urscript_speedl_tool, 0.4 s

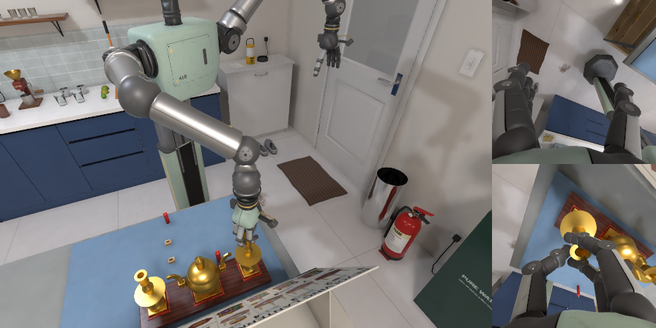R -13 678 485, 0 100 0, -52 0 -85, 24, tips 0 -12 142, 23 -5 141, 0 30 147, -23 -6 140. L 337 389 1142, 0 100 0, -68 0 -73, 126, tips 0 76 145, 23 -74 147, 0 -74 147, -23 -74 147. Base. Camera 906, -2 63 78, 100 3 0

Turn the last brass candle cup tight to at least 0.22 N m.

speedl(in_tool([0.014, 0.003, 0.000, 0.00, 0.00, 1.24]), a=5) # right
rq_move(237) # right
set_thumb([0.000, 0.000, 0.000]) # right
set_index([0.000, 0.003, 0.002]) # right
set_middle([0.000, -0.007, -0.003]) # right
set_ring([0.000, -0.003, 0.000]) # right
speedl(in_tool([0.000, 0.001, 0.000, 0.00, 0.00, 0.00]), a=5) # left
rq_move(0) # left
set_thumb([0.000, 0.000, 0.000]) # left
set_index([0.000, 0.000, 0.000]) # left
set_middle([0.000, 0.000, 0.000]) # left
set_ring([0.000, 0.000, 0.000]) # left
set_base([0.000, 0.000, 0.000])
